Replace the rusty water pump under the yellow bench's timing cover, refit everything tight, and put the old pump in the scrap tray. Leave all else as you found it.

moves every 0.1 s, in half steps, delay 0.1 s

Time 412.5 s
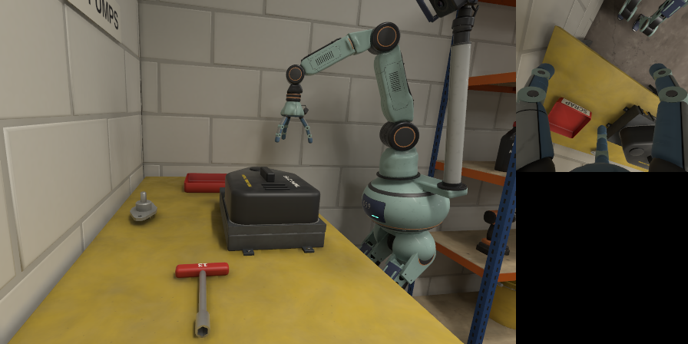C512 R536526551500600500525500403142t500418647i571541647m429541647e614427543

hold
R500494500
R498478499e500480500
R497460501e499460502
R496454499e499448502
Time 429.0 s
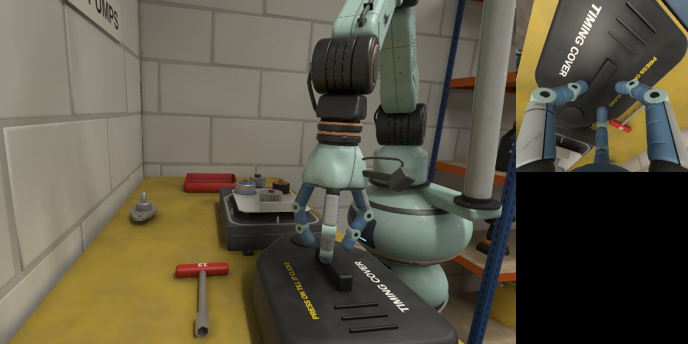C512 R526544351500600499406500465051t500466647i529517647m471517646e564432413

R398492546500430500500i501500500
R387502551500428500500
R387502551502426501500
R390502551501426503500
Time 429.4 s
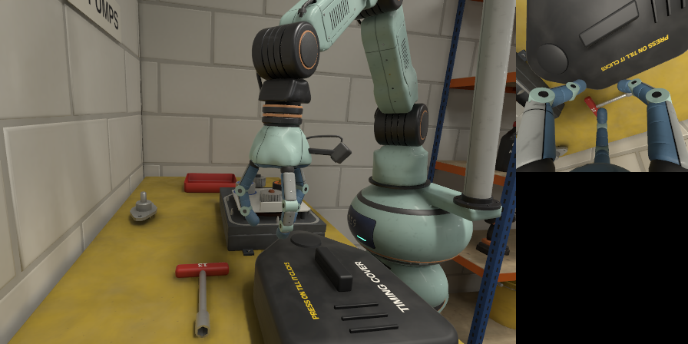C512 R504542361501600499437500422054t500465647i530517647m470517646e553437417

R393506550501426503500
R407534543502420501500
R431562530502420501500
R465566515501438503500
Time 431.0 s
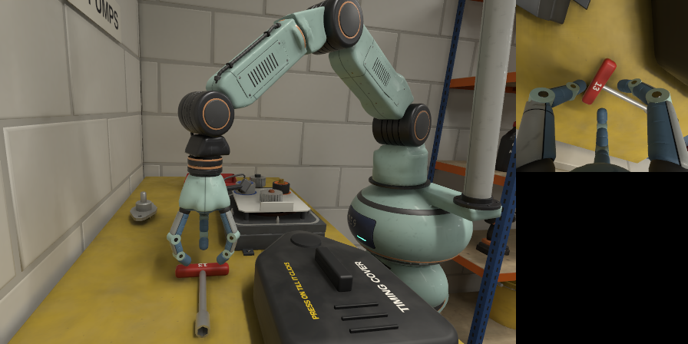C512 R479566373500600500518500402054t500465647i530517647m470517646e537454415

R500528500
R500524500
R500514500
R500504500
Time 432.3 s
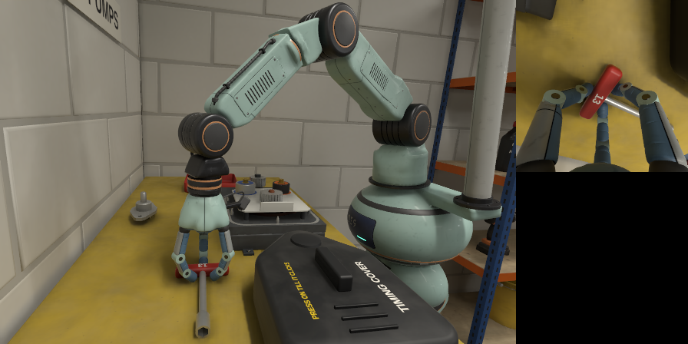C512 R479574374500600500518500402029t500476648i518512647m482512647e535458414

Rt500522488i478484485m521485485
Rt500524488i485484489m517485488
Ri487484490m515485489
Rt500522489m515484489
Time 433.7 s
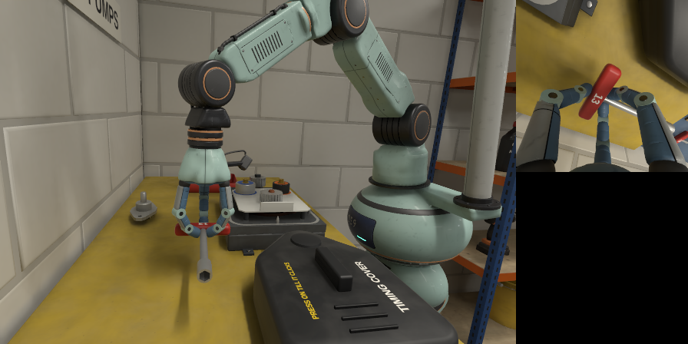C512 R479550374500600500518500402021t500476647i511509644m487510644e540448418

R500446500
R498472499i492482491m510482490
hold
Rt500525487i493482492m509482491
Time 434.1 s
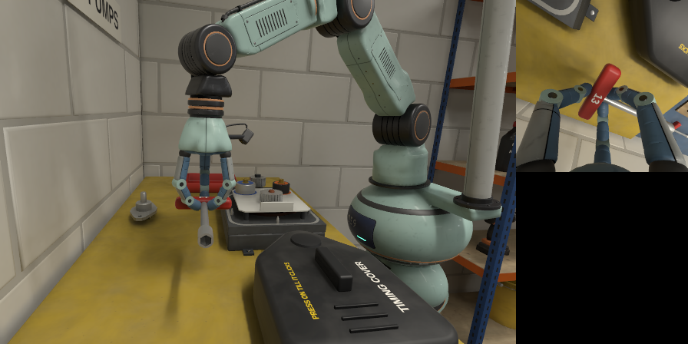C512 R479541374500600500518500402021t500475647i511509644m487509644e543443420

hold
R500498500 B499500500
Rt500526487i494481492m508482491 B494502499
B488505498
Ri495482493 B487506498
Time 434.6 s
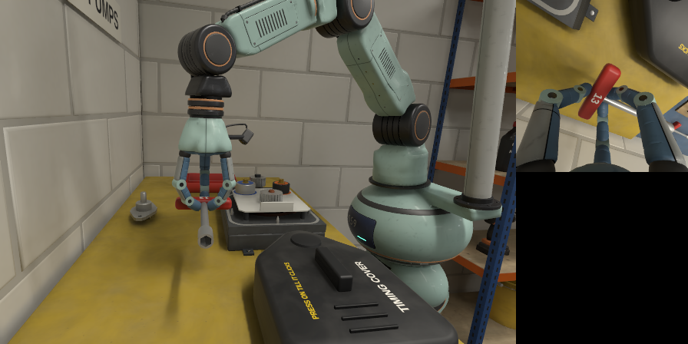C512 R480541374500600500518500402021t500475647i512509644m487509644e546443420

hold
hold
hold
hold
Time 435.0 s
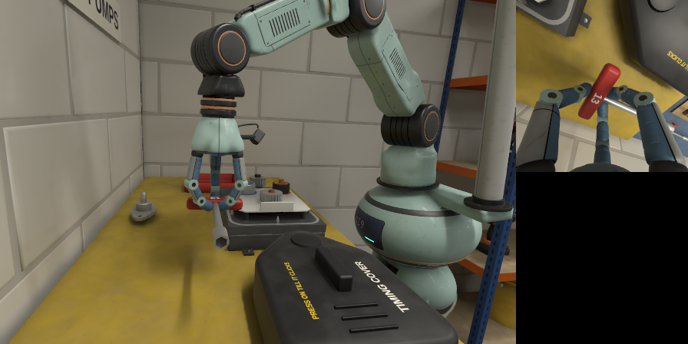C512 R483541373500600500517500402021t500475647i512509644m487509644e547443419

hold
hold
hold
hold
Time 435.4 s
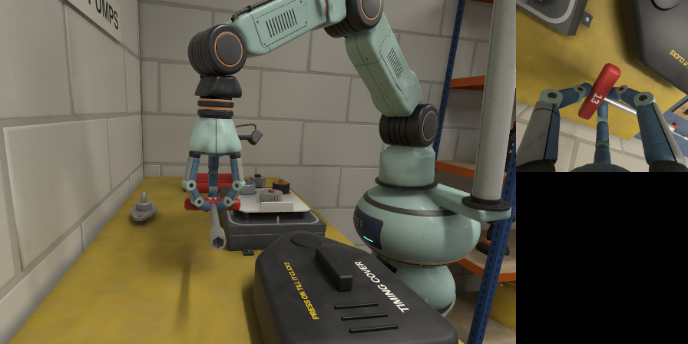C512 R483541373500600500517500402021t500475647i512509644m487509644e547443419

hold
hold
R494484508509498504500
R488472518522496508500
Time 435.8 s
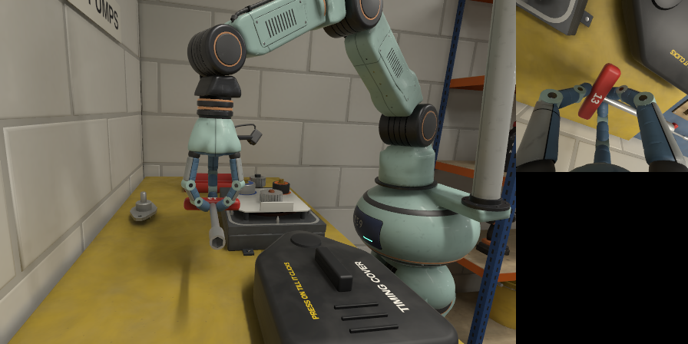C512 R483540374500600501518501402021t500475647i512509644m487509644e548443419

R479472527535496512500
R471476538549494517500t500527486i495482493m507482492
R468480543555494518500
R468482543555494518500
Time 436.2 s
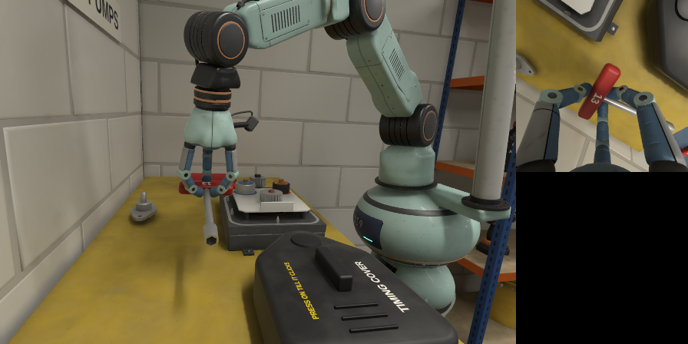C512 R477534381489595530520532407021t500475647i512509644m487509644e547448413

R468486543557494520500
R467492545558496518500
R467502545558496518500
R466510547559496516500
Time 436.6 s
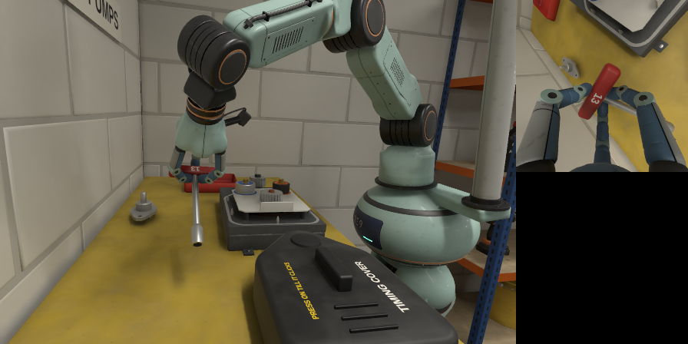C512 R470531391478576561517565426021t500475647i512509644m487509644e545455407

R467514548559496516500
R467520548559496516500
R466526549557498515500
R466528549557498515500
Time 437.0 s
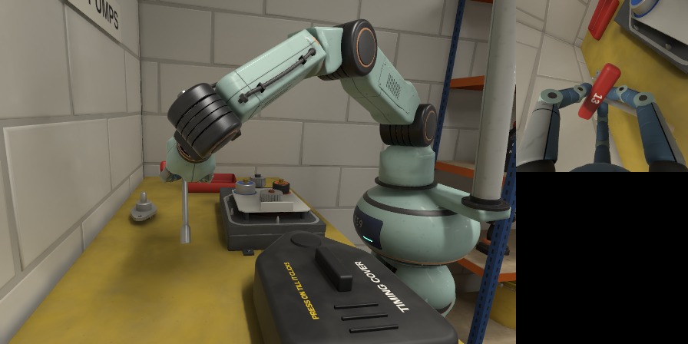C512 R463533402468540586510592461021t500475647i512509644m487509644e541471401

R471524543550498512500
R477520533539498510500
R488510518523500506500
hold
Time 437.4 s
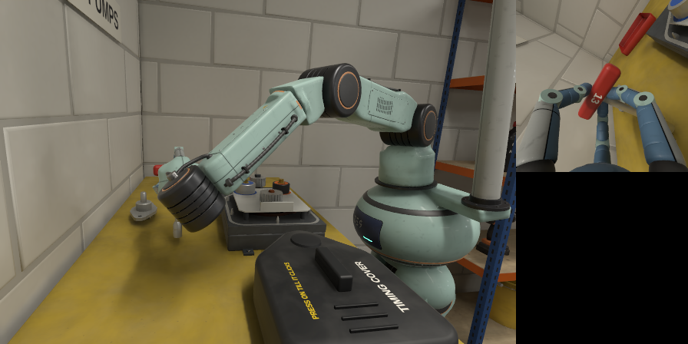C512 R456538412465502594501600499021t500475647i512509644m487509644e534492401

R502500501
R502500501500498500500
hold
hold
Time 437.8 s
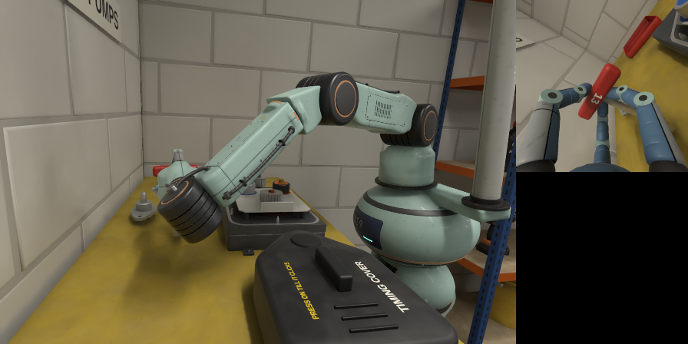C512 R456537412465500594500600500021t500475647i512509644m487509644e534492401

R501506498503506502500
R501510498504508505500
R498512499502506504500
R500508500502504501500
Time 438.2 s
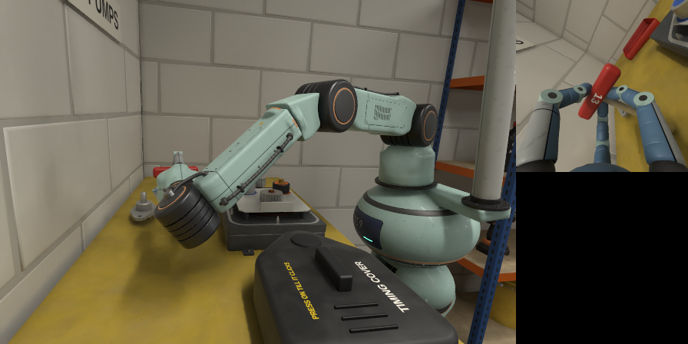C512 R456539411469498595498600502021t500475647i512509644m487509644e534498400

R502508501
R500506500
R500506500
R500508500
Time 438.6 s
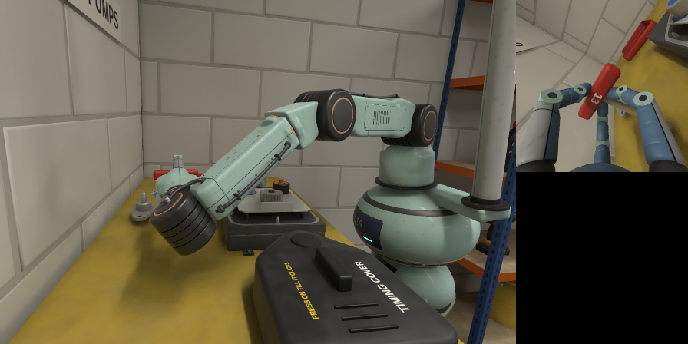C512 R456540412470497595498600502021t500475647i512508644m487509644e534501400

R500508500
hold
Rt500529485i496484494
hold
Rt500523490i495492496m507491495
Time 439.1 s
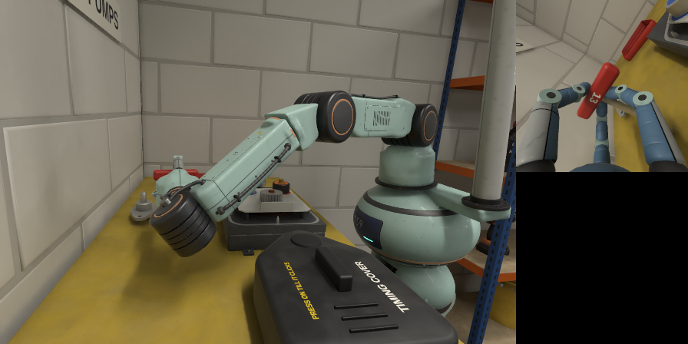C512 R456541412470497595498600502021t500473647i512507644m487508644e534501400

Rt500508498i499496499m502496499
Rt500499500i501500500m499500500
Rt500497500i503501500m497501500
Rt500496499i505503500m495503500
Rt500488498i520511501m482511501
Rt500488499i517510502m484510502
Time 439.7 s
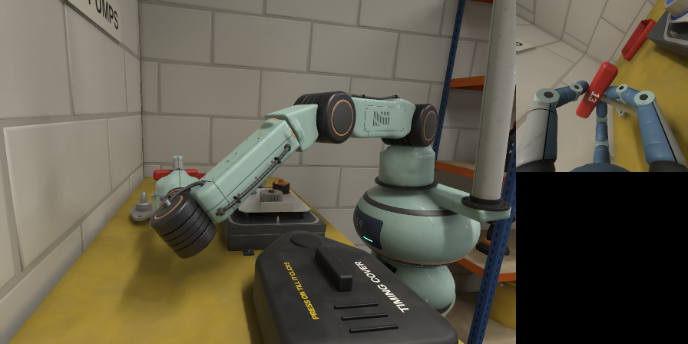C512 R456541411470497595498600502030t500468647i515509644m483509644e534501400

Rt500493500i514508502
Rt500502500
hold
Rt500504500
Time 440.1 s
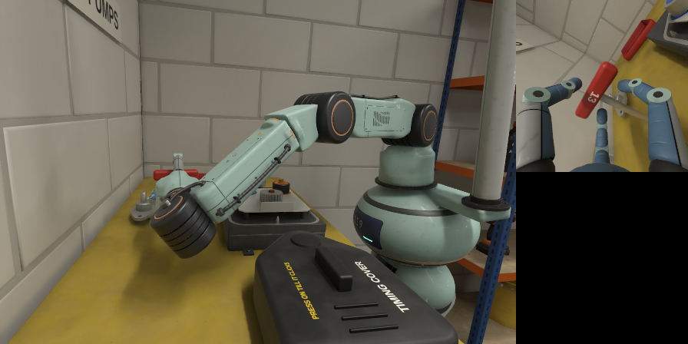C512 R456541412470497595498600502058t500460647i531518647m469518646e534501400

hold
hold
hold
hold
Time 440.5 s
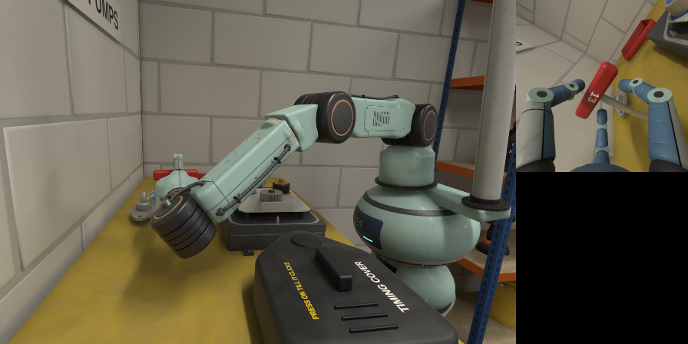C512 R456541412470497595498600502057t500463647i531518647m469518646e534501400

hold
R501498498
hold
R502498494
R504498483
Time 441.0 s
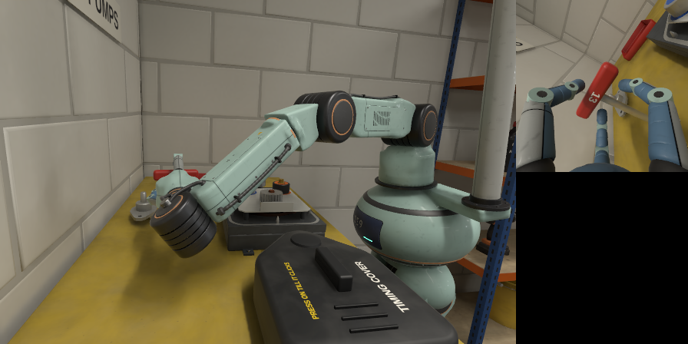C512 R456541411470497595498600502057t500463647i532518647m469518646e534501400

R508500474
R510500471
R509500472
R506502485
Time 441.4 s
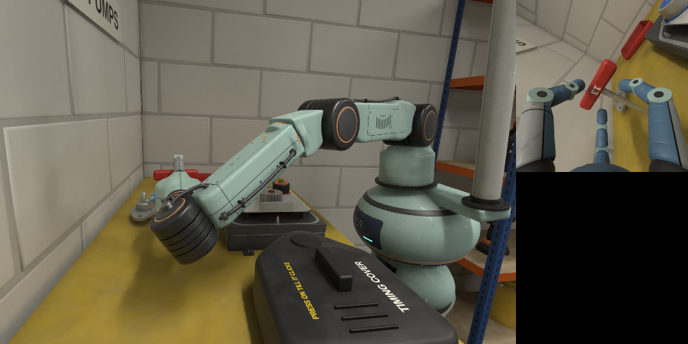C512 R458541405470497595498600502057t500463647i532518647m469518646e536506397

hold
R500500500
hold
R498498499497500501500
R498492499486500495500
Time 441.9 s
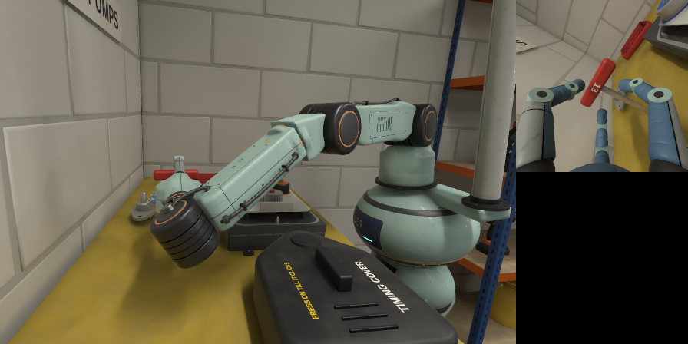C512 R458541404470497595498600502057t500463647i532518647m469518646e536506397

R500486500471500490500
R500478500457500485500
R499474502448500481500
R499474504444500479500
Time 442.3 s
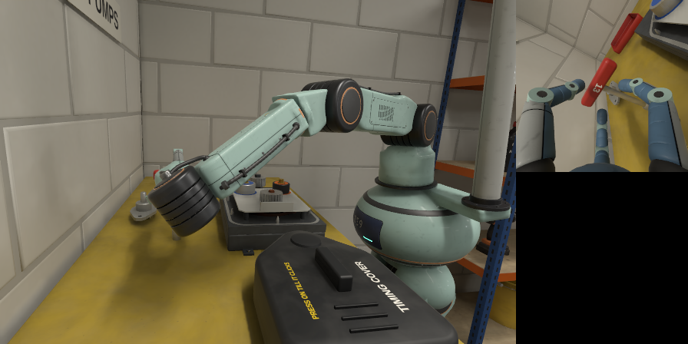C512 R458539404470518594505598483057t500463647i532518647m469518646e536492398

R498476506446500480500
R497476508445500482500
R496478509445498482500
R495478511445498482500
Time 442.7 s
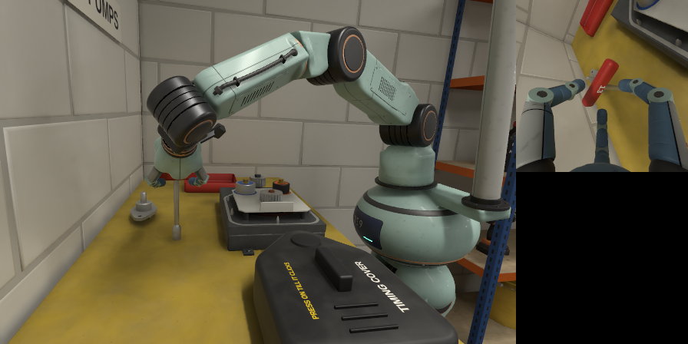C512 R458534405476562575520578441057t500463647i532518647m469518646e538464410

R495480514446498480500
R494482515446498480500
R492484519443498480500
R492486522445498482500
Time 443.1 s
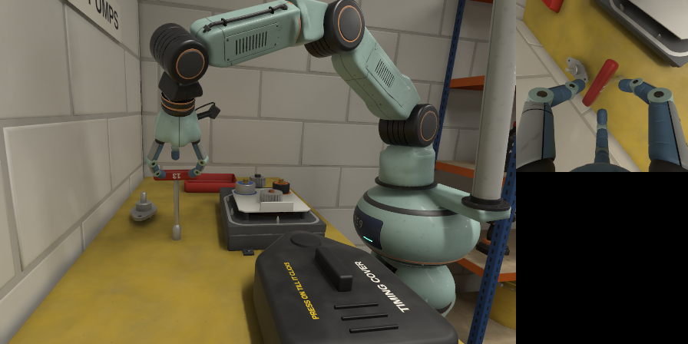C512 R457531407487590542530544416057t500463647i532518647m469518646e538451424

R492488522446498483500
R495490518453498484500
R494492515462498488500
R496498509477498494500
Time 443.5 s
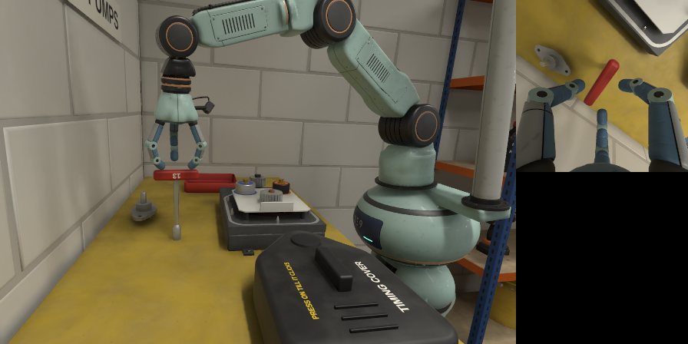C512 R456529411498600507534507406057t500463647i532518647m469518646e537446435

R499500502492500497500
R501500498
hold
R500504500
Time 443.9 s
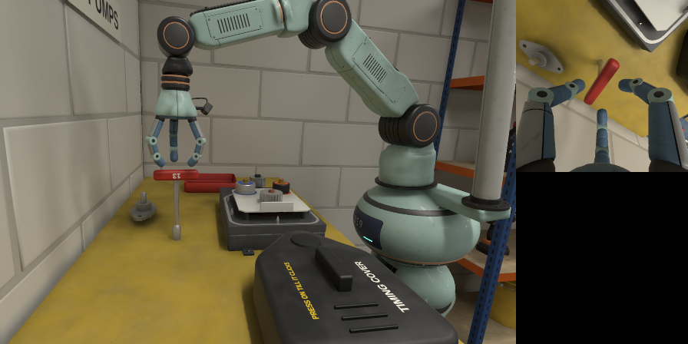C512 R456529411500600500535500406057t500463647i532518647m469518646e537446436

R504524498500504500500
R506548495500506500500
R505566496500506500500
R502576501
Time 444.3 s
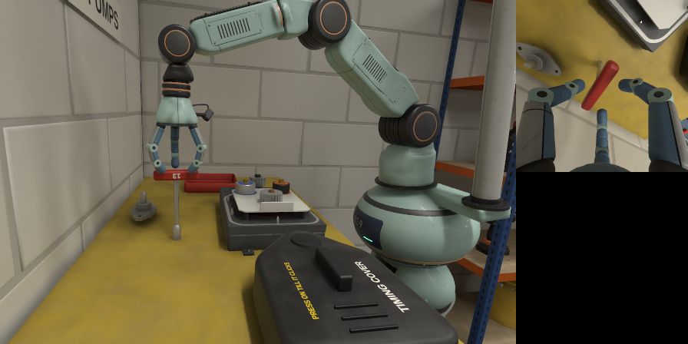C512 R457536410500600500532500405057t500463647i532518647m469518646e535448436

R499578502
R499578502
R498560503
R497540508
